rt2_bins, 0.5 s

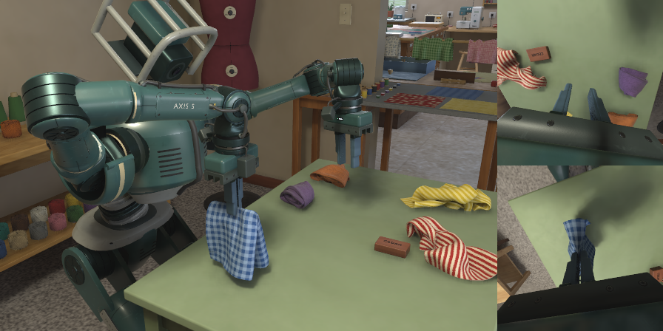R 348 -124 952, 0 2 -100, 6 100 2, 4. L 455 200 969, 8 0 -100, -93 35 -7, 31. Base. Camera 844 -821 1362, -52 78 -35, 84 55 -2

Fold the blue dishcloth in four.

0 128 117 122 153 126 128 242 128 128 128 128 128 128 182 128 128 128
